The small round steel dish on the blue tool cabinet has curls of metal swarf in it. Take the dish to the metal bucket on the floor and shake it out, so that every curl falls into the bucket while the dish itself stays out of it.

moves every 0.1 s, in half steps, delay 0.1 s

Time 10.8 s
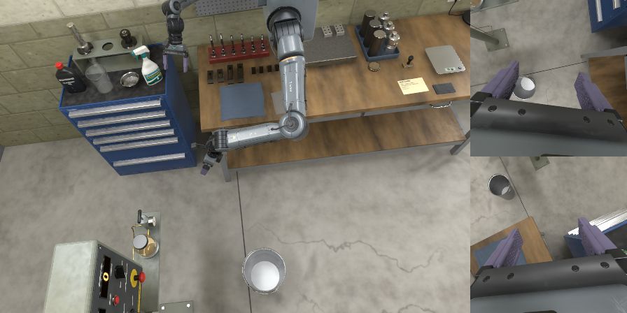C561 R396811548484584449402494521094e450760641 L435843426462593504530508595094e531753413

hold
B502503504
B508511514
B515523528
B521534540
B526542550
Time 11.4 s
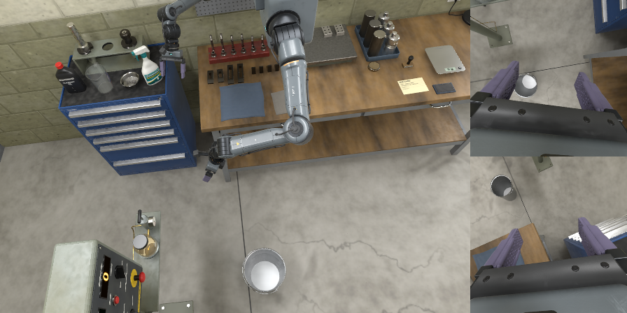C561 R392811532487584448401494515094e444760633 L439844413462592502524508597094e534753407

B529548558
B531552562
B531552563
B529550560
B527545554
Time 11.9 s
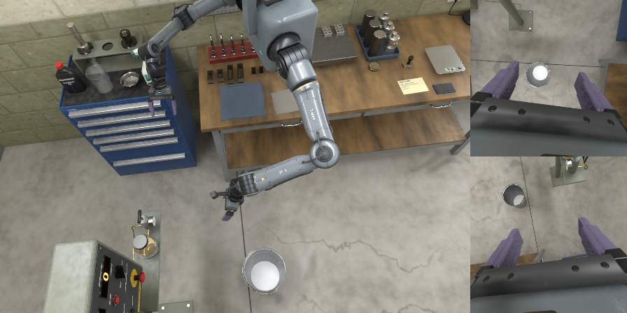C561 R388810471499584446400494492094e416760582 L461843365463592493501508600094e554753382

B523538545
B518528535
B511518522
B504507509
hold
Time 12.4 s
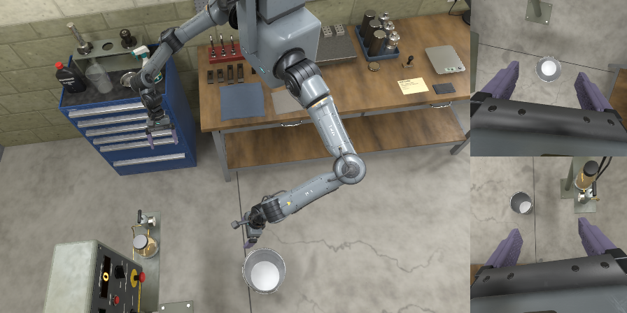C561 R393811434507584447402494479094e404760543 L480843339464592488488508599094e572753368

hold
hold
hold
hold
R485510524504506498460
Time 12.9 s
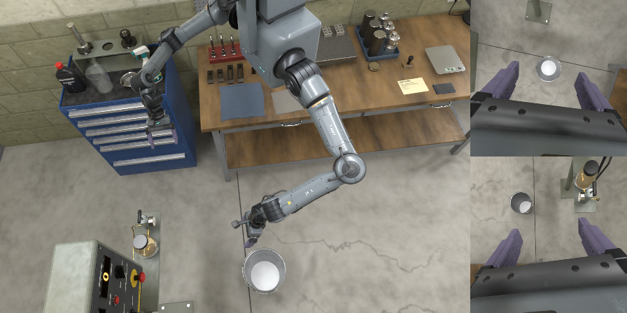C561 R393811435507584447402494479094e404760543 L479843340464592488488508599094e572753368

R467522549508514498460
R451532574512522498460
R439538589514526497460
R433538599516530496460
R432536602517532498470
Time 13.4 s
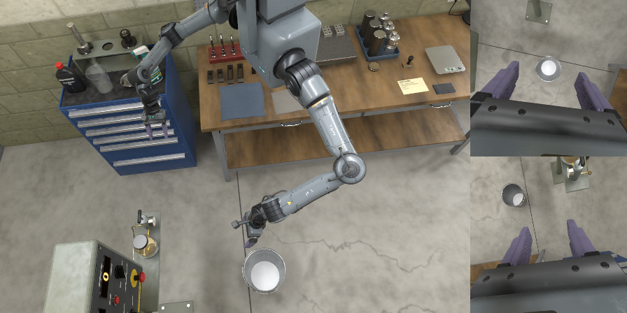C561 R381818453500589455400498496054e404759552 L479843340464592488488508599094e572753368

R432534602515534499500
R433532604516536500500
R431528605516536500500
R431526605514538501500
R430522607515540503500
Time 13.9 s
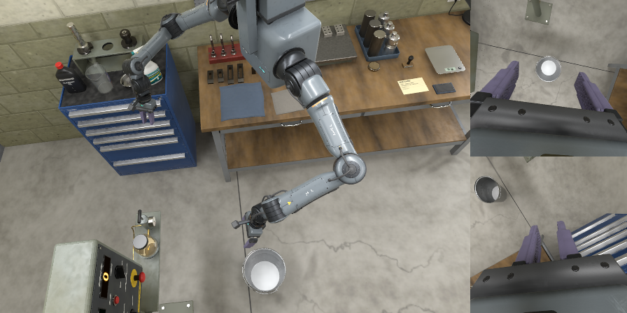C561 R362827481488595471405497530030e405757565 L479843340464592488488508599094e572753368

R430516607514540506500
R430510607514542509500
R431506609514544509500
R431500609512546510500
R431492609511548512500
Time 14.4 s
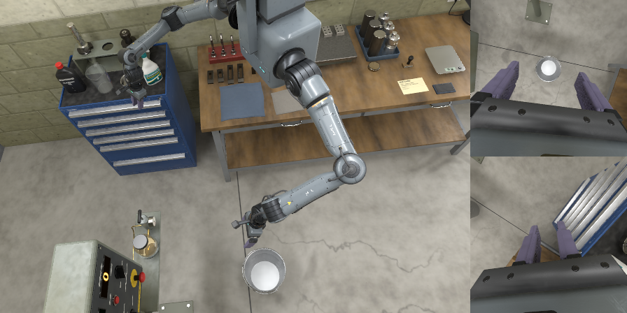C561 R340830514473596493428484567030e406752575 L479843340464592488488508599094e572753368

R432484611511550517500
R433476608512550518500
R435468607511552521500
R437458606509552525500
R442446603506552528500
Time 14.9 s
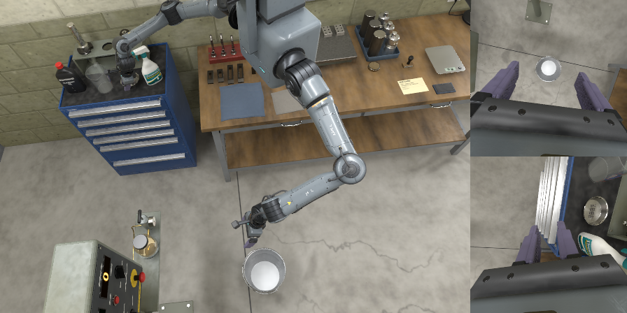C561 R323824542460590517467469589030e406749578 L479843340464592488488508599094e572753368

R443434598505552531500
R447424592504550534500
R453416586505550536500
R460408578505546538500
R465406566502540538500
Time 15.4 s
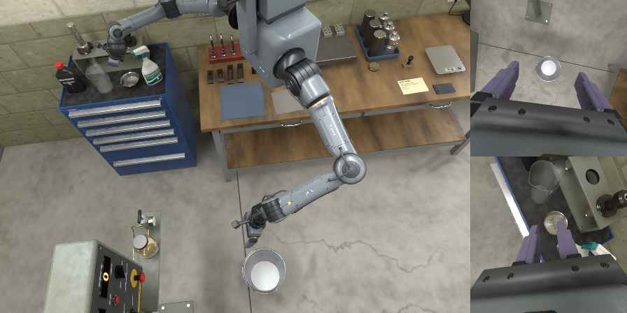C561 R309804568449574543523464590030e406743583 L479843340464592488488508599094e572753368

R475420552501532531500
R483440536502522524500
R493470517502512512500
R497490504
hold
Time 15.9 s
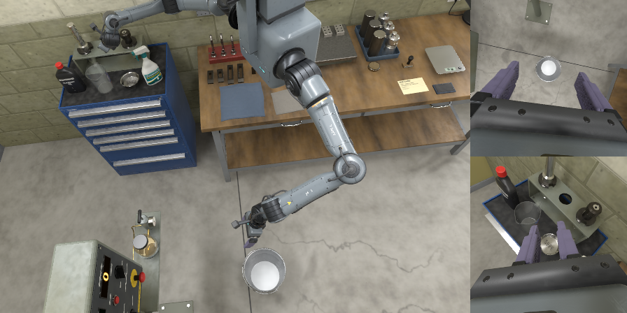C561 R304788578445562555550472582030e406740585 L479843340464593488488508599094e572753368

hold
hold
hold
R500502500e504512503 L500502500
R500508500e504518503 L500508500
R502518499e501516502 L500516500e500516500
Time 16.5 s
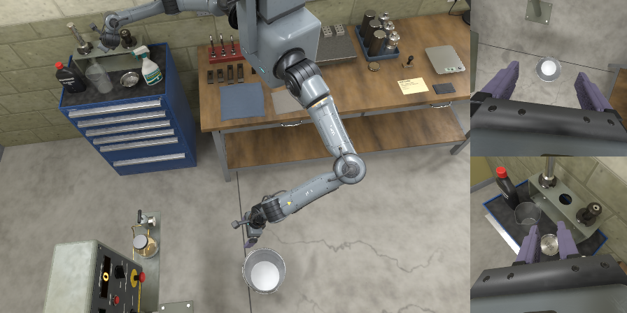C561 R304788578445562555550471582030e406741585 L479844340464592488488508599094e572753368

R500524500e500522500 L500524500e500524500
R500532500e500532500 L500532500e500532500
R500540500e500538500 L500540500e500538500
R500544500e501540502 L500546500e498542501
R500546500e501538502 L500546500e499544503
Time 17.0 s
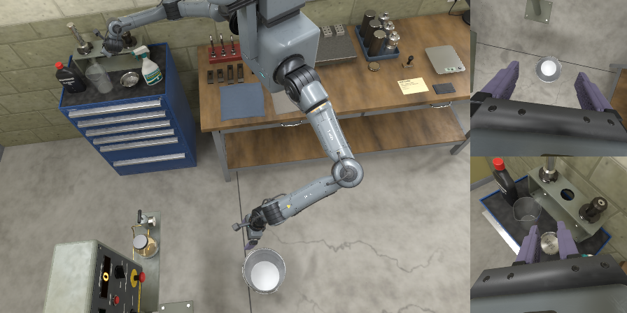C561 R304797578445562555550471582030e406748585 L479853340464592488488508599094e572760368

R500542500e501536502 L503542501e501540502
R500534500e501536502 L500534500e502534499
R500534500e500536500 L500534500e500536500
R500536500e500536500 L500536500e500536500
R500536500e500536500 L500536500e500536500
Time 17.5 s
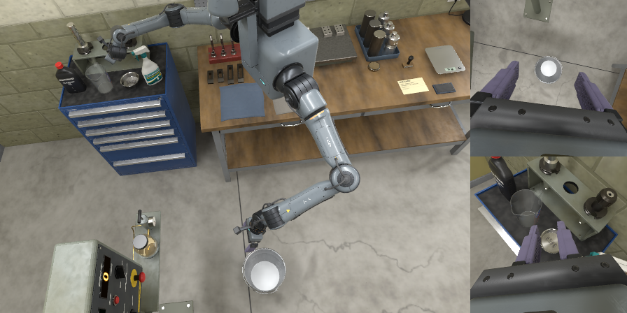C561 R304808578444562555550471582030e407759585 L479864340464593488488508599094e572771368

R500534500e500536500 L499532498e499534498
R500538500e500536500 L500538500e500538500
R500540500e500536500 L501540502e500538500
R500538500e500538500 L501538502e500538500
R500536500e501538502 L500536500e500538500
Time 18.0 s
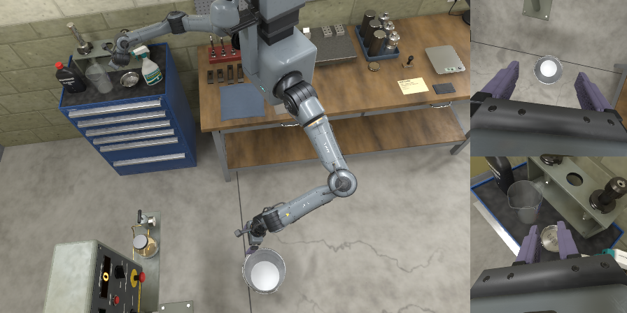C561 R304818578445562555550471582030e406769585 L479874340464593488488508599094e572782368

R500536500e500538500 L500538500e500538500
R500536500e500538500 L500538500e499538498
R500538500e500538500 L500536500e501538497
R500540500e500540500 L500538500e500540500
R500540500e500540500 L500540500e500540500
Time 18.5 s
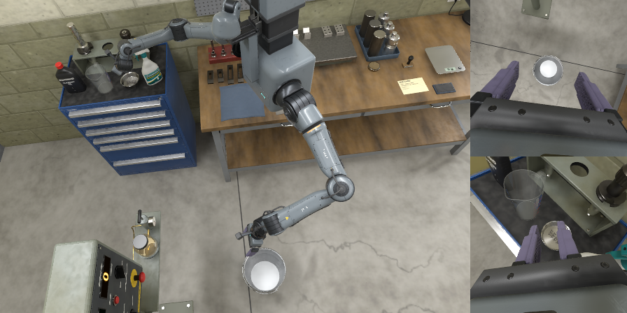C561 R304829578444562555550471582030e406779585 L479885340464592488488508599094e572792368

R500540500e500540500 L500540500e500540500
R500542500e500542500 L499542498e500540500
R500542500e501540502 L500542500e500540500
R500538500e500538500 L500538500e500538500
R500536500e500538500 L500536500e502538499
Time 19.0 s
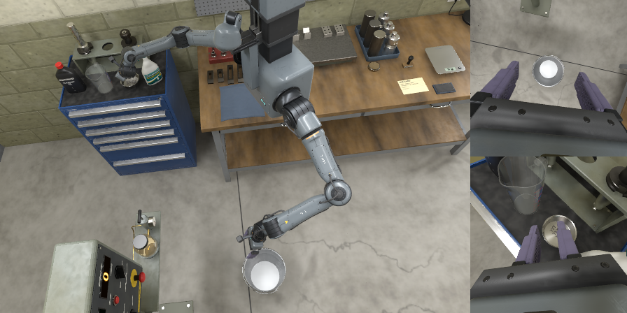C561 R304840578444562555550471582030e407791585 L479896340464592488488508599094e572804368

R500538500e500540500 L500538500e502540499
R500542500e500542500 L500544500e500542500
R500540500e500540500 L502542499e500540500
R500538500e500540500 L500538500e500540500
R499538498e500540500 L500538500e500540500
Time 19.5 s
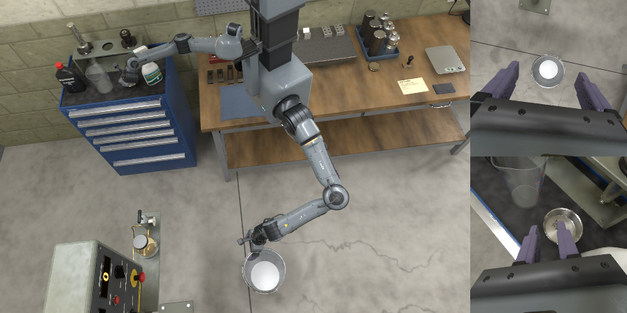C561 R304852578444562555550471582030e406804585 L479908340464593488488508599094e572817368

R500538500e500540500 L500536500e500538500
R500532500e500536500 L500530500e501532497
R500522500e498530501 L500522500e503526496
R500512500e499518498 L500514500
R500506500
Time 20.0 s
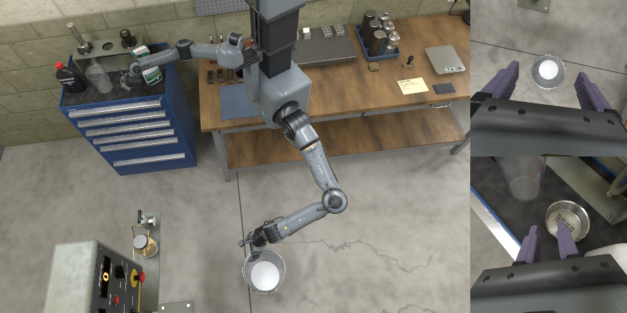C561 R304859578444562555550471582030e406812585 L480915340464593488488508599094e572824368

hold
hold
hold
hold
R496514505
R490530510
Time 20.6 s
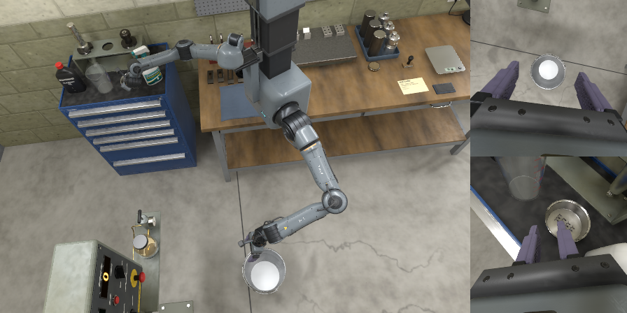C561 R304860578445562555550471582030e406813585 L479916340464593488488508599094e572825368

R483544518
R476552527
R470552532
R466546534
R470534529
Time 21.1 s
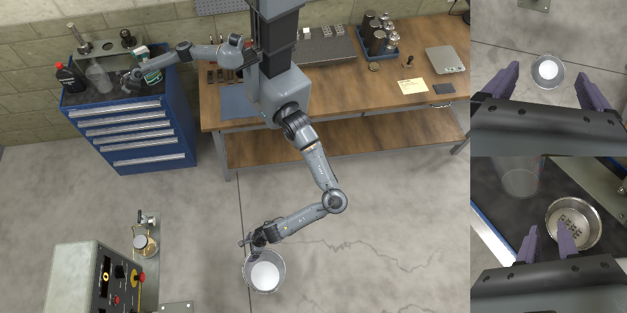C561 R298872584445562556550471582030e406815583 L479916340464593488488508599094e572825368

R477524521
R482520517
R485518515
hold
hold
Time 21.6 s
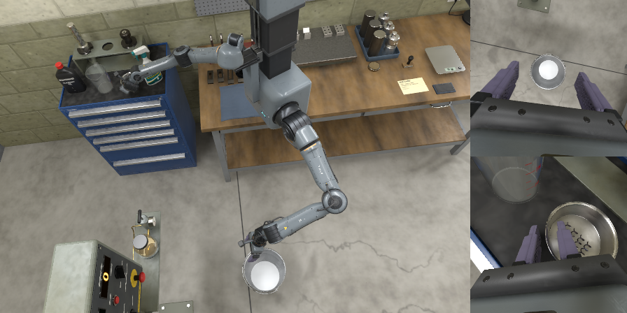C561 R292879590445562556550471582030e403816577 L479916340464593488488508599094e572825368

R501502502498500501500
hold
R500502500500500500470
hold
R500502500
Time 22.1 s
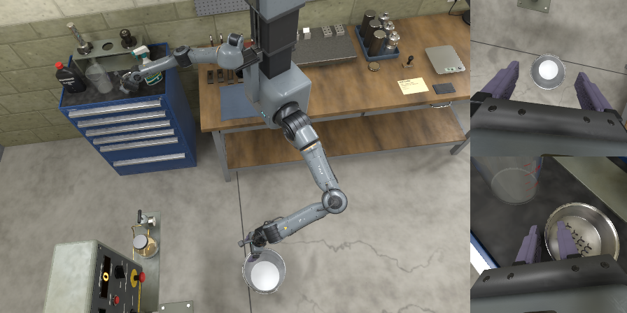C561 R292879590444562555550472582030e403816577 L479916340464592488488508599094e572825368

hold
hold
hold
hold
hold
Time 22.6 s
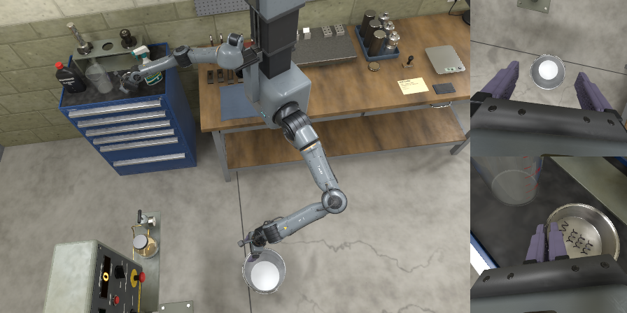C561 R291878591444561556550471582009e403816577 L479916340464592488488508599094e572825368

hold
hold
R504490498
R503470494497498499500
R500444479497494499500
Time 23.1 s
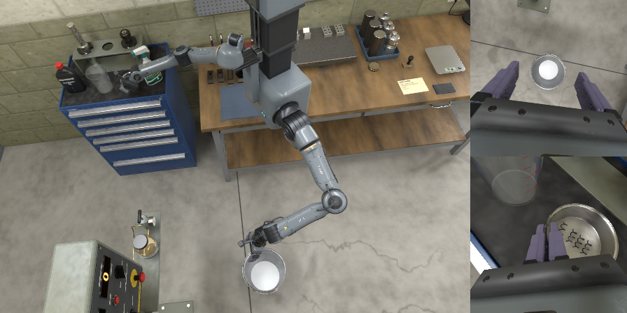C561 R292877590444562555550472582009e404816578 L480916340464593488488508599094e572825368

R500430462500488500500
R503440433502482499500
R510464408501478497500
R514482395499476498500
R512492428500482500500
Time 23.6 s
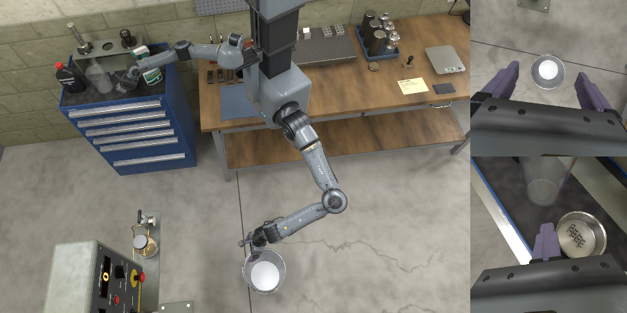C561 R294863573437563545536472589000e405811583 L479916340464593488488508599094e572825368

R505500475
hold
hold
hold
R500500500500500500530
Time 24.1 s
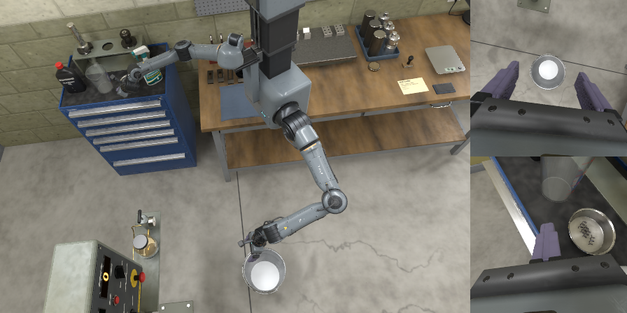C561 R295863567434563542531472591000e405812583 L479916340464592488488508599094e572825368

hold
hold
hold
hold
hold
hold
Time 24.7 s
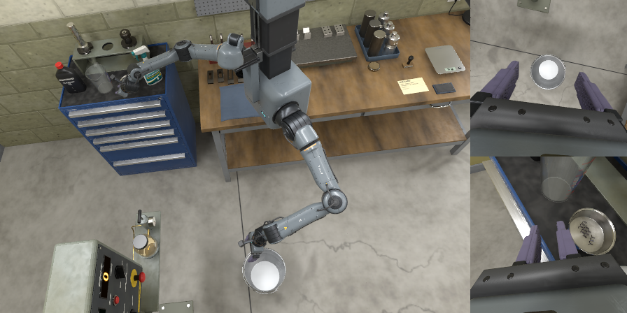C561 R295863567434563542531472591030e405812583 L479916340464593488488508599094e572825368

hold
R508506511500508500500
R514514526500516500500
R515528542500522500500
R511538555501524502500
R496544556503520501500
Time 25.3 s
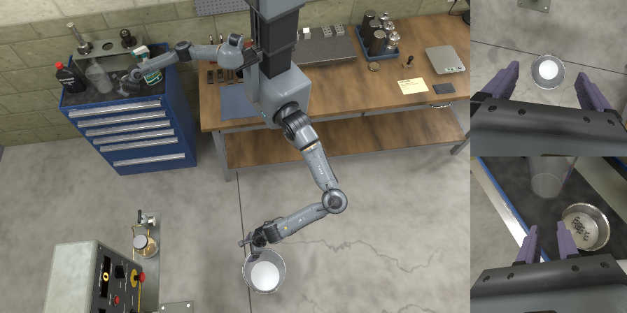C561 R297866572439563549541472587030e405813582 L479916340464593488488508599094e572825368

R482544551500512500500
R477536537500506500500
R478526527
R481522519
R484518513
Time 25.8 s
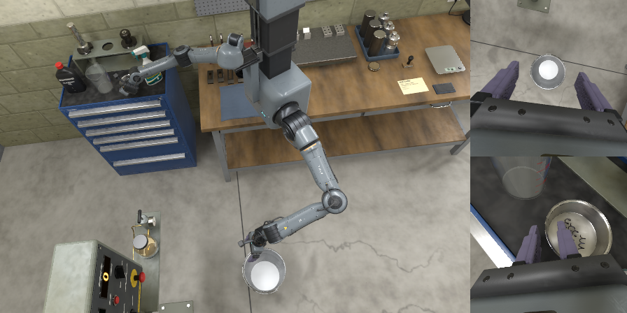C561 R293877585445562556550471582030e403816577 L479916340464593488488508599094e572825368

R490508507
R496502502
hold
hold
R500500500500500500470
hold
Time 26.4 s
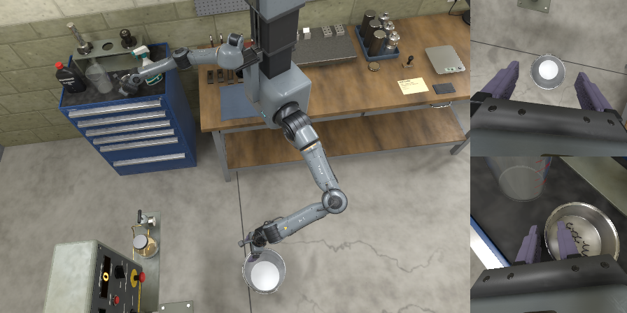C561 R291879587444562555550471582030e402816574 L479916340464593488488508599094e572825368

hold
hold
hold
hold
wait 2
R500482500
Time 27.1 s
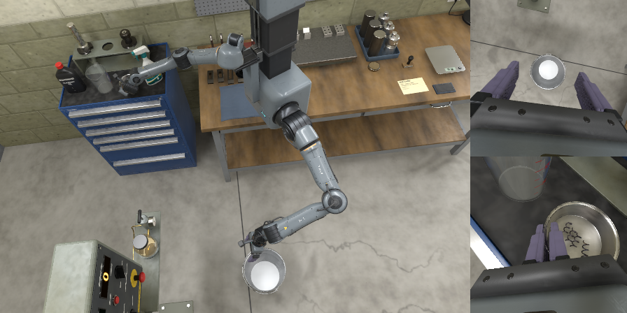C561 R291879587444562555550471582010e402816574 L479916340464593488488508599094e572825368

R500462496
R500440482500496500500
R500430462500488500500
R504440435500482500500
R507458410502478499500
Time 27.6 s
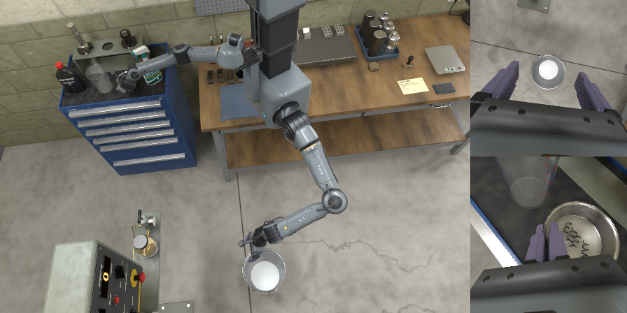C561 R291868582442562552546472584010e403812579 L479916340464592488488508599094e572825368

R513476396502476499500
R517488391500474500500
R521502396500472500500
R527512397502472499500
R531520397502472499500
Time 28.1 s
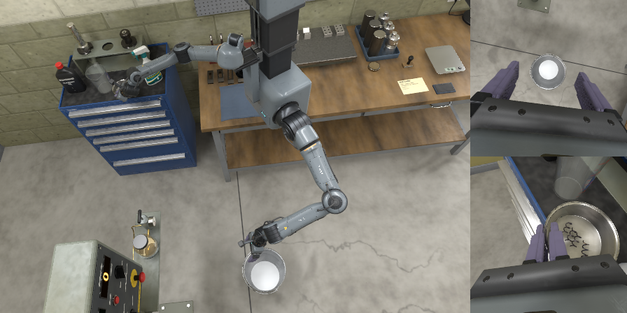C561 R295862555431562537525472593010e404812580 L479916340464593488488508599094e572825368

R535526400500470500500
R539532407500470500500
R543536411500470500500
R547542414501472502500
R551544416501472502500
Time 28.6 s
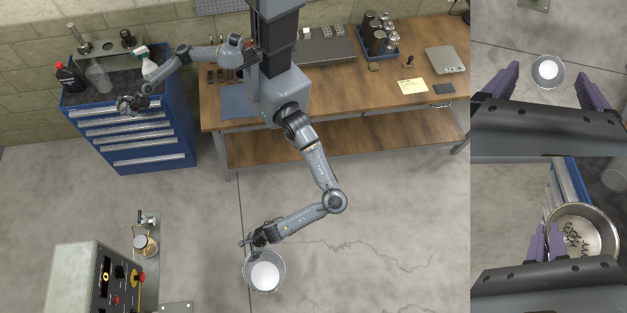C561 R306870528424562517499472596010e405816580 L479916340464593488488508599094e572825368

R553550422502470499500
R556554427502470499500
R557556433500472500500
R562560438500472500500
R563564444501472502500
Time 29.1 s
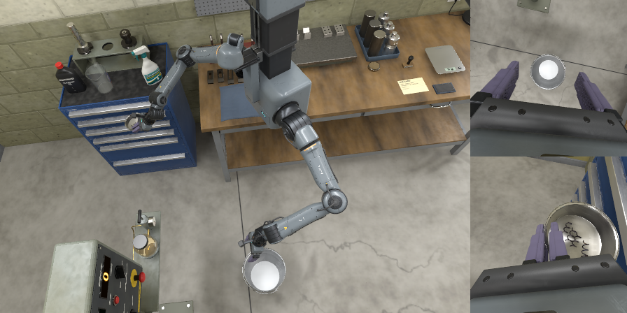C561 R321885506422562495473472592010e406820581 L479916340464593488488508599094e572825368

R565564447501472502500
R568566453500472500500
R568568457500474500500
R564568463501474502500
R560564468501476502500
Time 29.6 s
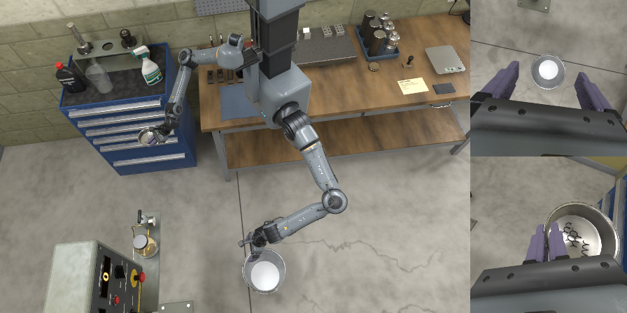C561 R340903492426562475449472582010e408825580 L479916340464593488488508599094e572825368

R551552477502482499500
R537538485502486499500
R519520492
hold
R500498500501500502500
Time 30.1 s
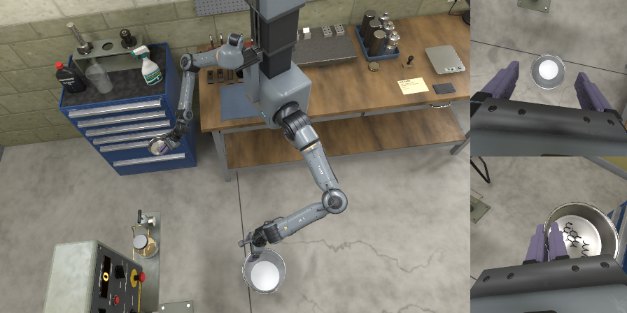C561 R352916486431562464437472572010e410830577 L480916340464593488488508599094e572825368

hold
hold
hold
B499505505
B497513515
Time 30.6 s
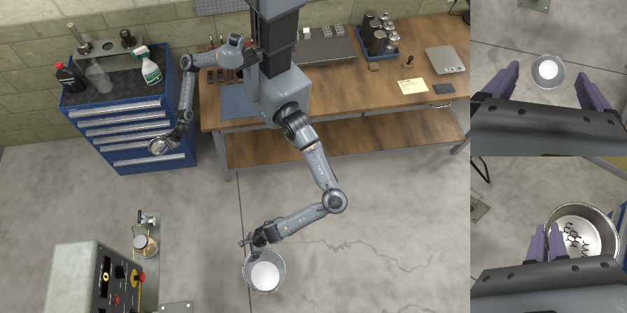C561 R352916486430562464437472572010e410830576 L480916340464592488488508599094e573825367

B495523526
B493533537
B491541546
B488547553
B486553560
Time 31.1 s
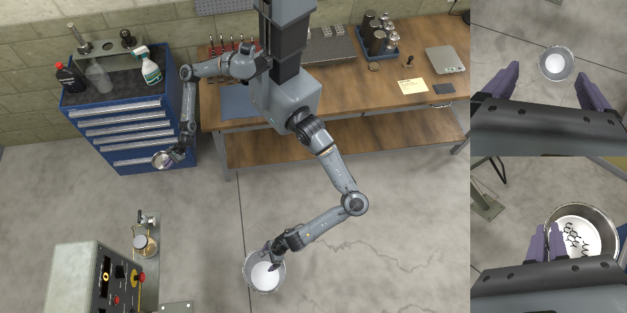C561 R366916452436562455428472563010e413830545 L512916324466592483475508596094e606825363

B485558566
B484562571
B483564573
B483565573
B483564573
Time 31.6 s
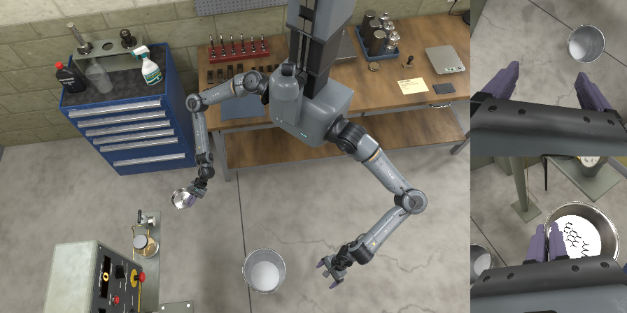C561 R404916396448562441415472545010e425830502 L576915306471592476453508588094e652825366

B484562571
B485559567
B486554562
B488548555
B490541547
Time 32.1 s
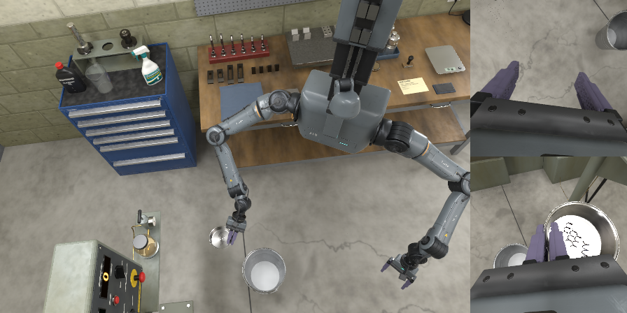C561 R461916346466562429406472521010e452830454 L650915305478592469431508572094e708825383

B492534538
B495525529
B497516518
B499507508
hold
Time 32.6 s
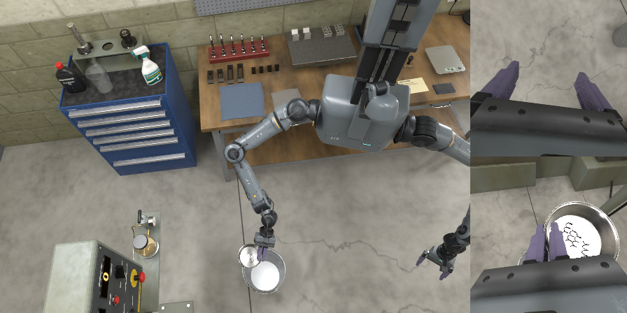C561 R494916328476562425404472508010e471830434 L687915312482592466422508562094e734825397

hold
hold
hold
hold
R498502501 L500504500
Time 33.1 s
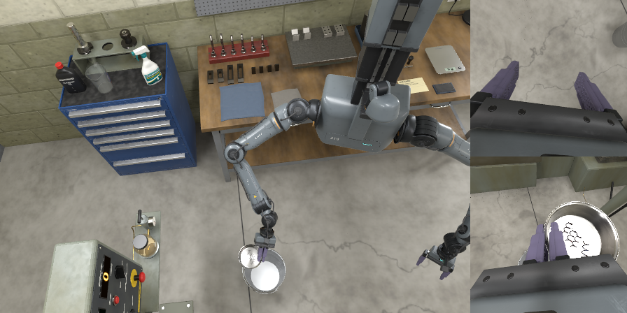C561 R493916328476562425404472508010e471830433 L687916313482593466422508562094e734825397

R498510501e498510501 L497512499e500512500
R500520500e498522501 L498520501e500522500
R500526500e498530501 L500528500e500528500
R499532498e498534501 L502534499e500534500
R500542500e500542500 L499542498e500542500
